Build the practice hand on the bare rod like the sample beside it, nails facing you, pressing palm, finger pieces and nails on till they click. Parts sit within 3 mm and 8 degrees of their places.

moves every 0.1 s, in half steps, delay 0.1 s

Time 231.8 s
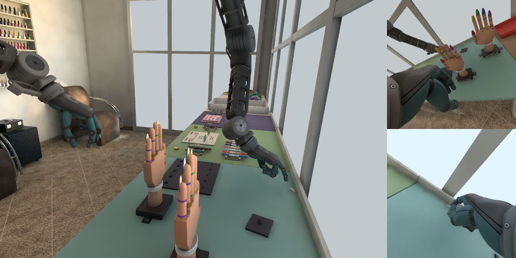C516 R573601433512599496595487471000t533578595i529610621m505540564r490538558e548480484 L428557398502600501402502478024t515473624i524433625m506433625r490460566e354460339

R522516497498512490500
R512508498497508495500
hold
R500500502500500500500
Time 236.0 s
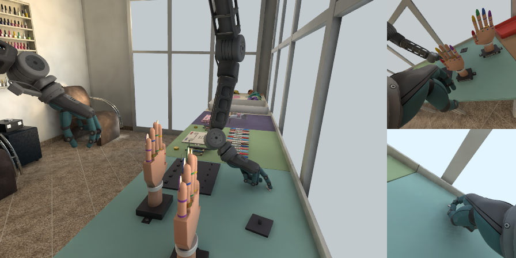C516 R558609433520598492590479462000t533578595i529610621m505540564r490538558e538488479 L428557398502600501402502478024t515473624i524433625m506433625r490460566e354460339

R492494502i499494502
R502482502i499494502
R506474499500496502500
R515474495501488506500i501504499
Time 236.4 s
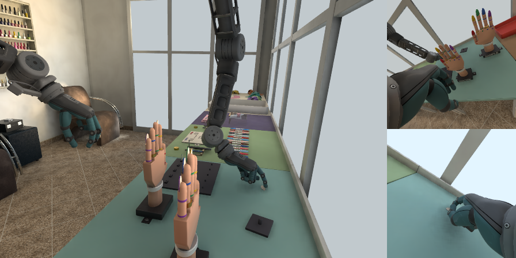C516 R556606433519598492590480462000t533578595i528603623m505540564r490538558e538487481 L428557398502600501402502478024t515473624i524433625m506433625r490460566e354460339

R527478490502480512500i501506498
R536480486503474514500i501506498
R539482484503470516500i500503499
R541484483504468518500i500502500e532492489
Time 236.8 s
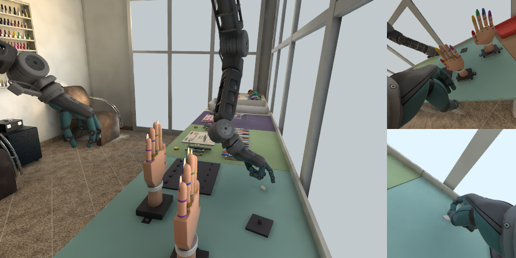C516 R562602431511599496597488477000t533578595i529609621m505540564r490538558e542484483 L428557398502600501402502478024t515473624i524433625m506433625r490460566e354460339

R540486486503470516500e534492485
R532488487503476514500
R523490491504482509500e522496489
R513494495503490505500e517496492
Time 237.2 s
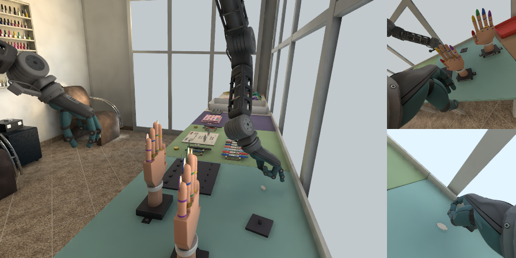C516 R569599428500600500600500497000t533578595i529610621m505540564r490538558e548482481 L428557398502600501402502478024t515473624i524433625m506433625r490460566e354460339

R504498499500496502500
R498500502
hold
hold
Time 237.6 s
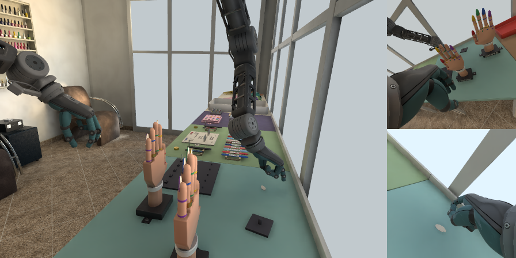C516 R570598428499600500600501501000t533578595i529610621m505540564r490538558e551482480 L428557398502600501402502478024t515473624i524433625m506433625r490460566e354460339

hold
Rt500498502
Rt499485515i496499501m500500502r500500501
Rt493453531i491497502m501501505r500501503
Rt488426528i490496502m501502507r500501504
